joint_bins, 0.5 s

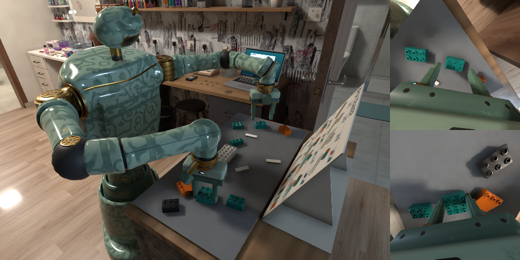R joints 105 26 -92 85 -124 108 99, 574 -121 29, -1 0 -100, -97 -26 1, 47. L joints 104 60 -85 94 129 -117 20, 545 360 61, -1 0 -100, 81 59 -1, 66. Torso joints 208. Base. Camera 856 -522 544, -52 68 -51, 81 59 -5

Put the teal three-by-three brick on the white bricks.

150 104 138 124 134 154 156 85 128 128 128 128 128 128 128 152 128 128 128 128
